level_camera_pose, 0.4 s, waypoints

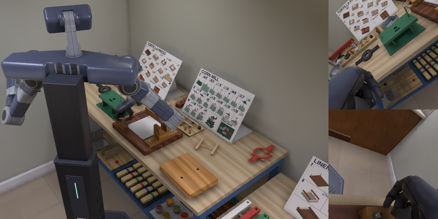R -217 1092 1554, 0 100 0, -99 0 -15, 9, tips 18 30 107, 18 64 108, 7 44 73, -10 41 63, -21 39 58. L -693 965 1669, 0 100 0, -78 0 -63, 9, tips 18 -30 107, 18 -64 108, 7 -44 74, -10 -40 66, -21 -39 60. Base. Camera 1172, 1 54 84, 100 -1 0
R446773638500600500401500485009t500500500i500500500m500500500r500500500l500500500 L327741667500600500422500437009t500500500i500500500m500500500r500500500l500500500 B500500500

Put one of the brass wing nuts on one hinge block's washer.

R446769638500600500401500485009t500501500i500499500m500500501r500499503l501500501 Lt500500501
